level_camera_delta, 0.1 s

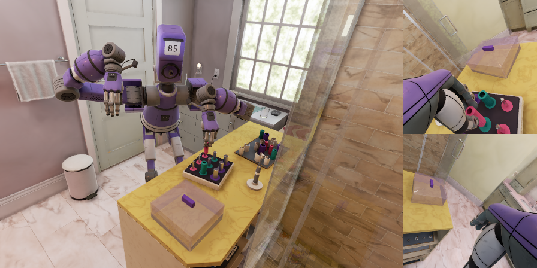R -314 332 807, 0 100 0, 17 0 -99, 96, tips 15 -12 123, 21 106 124, 4 106 125, -13 107 122. L 61 468 808, 0 100 0, -29 0 96, 12, tips 15 -33 124, 24 -59 126, 7 -61 125, -10 -43 56. Base. Camera 621, 4 47 88, 100 -8 0

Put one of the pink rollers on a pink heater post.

R500501500 L464499468499500500488t502489497i499507498m500504498r500501501
